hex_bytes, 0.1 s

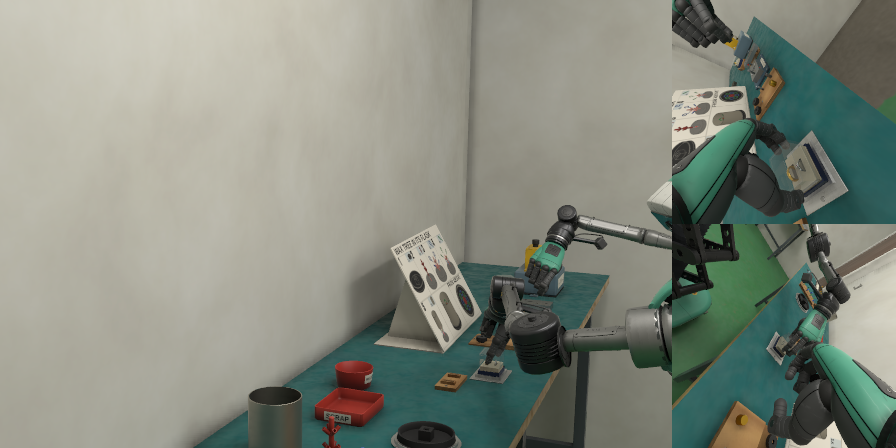R 528 543 2220, -30 95 7, -37 -5 -93, 15, tips 17 26 106, 17 68 108, 7 43 74, -10 40 66, -22 39 59. L 378 643 2039, -30 94 13, -39 0 -92, 56, tips 15 -11 124, 24 -82 126, 7 -81 125, -10 -43 56, -22 -42 51. Base. Camera 696, 0 16 99, 100 -1 0

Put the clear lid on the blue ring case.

800800800800800800D6F80080080080080080080080080080080080080080080080A8038248008008006D580082E8008007E58008007E5801800800800800800800800800800
